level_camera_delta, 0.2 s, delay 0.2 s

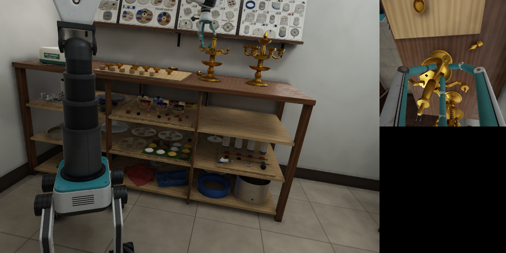R 100 11 1622, 9 99 -14, 68 4 73, 37, tips 0 -25 200, 21 12 200, -21 12 199. Base. Camera 1016, 3 33 94, 100 -10 0

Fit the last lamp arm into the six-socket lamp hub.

R465470494501520498501t500500500i500500500m500500500 B500500500
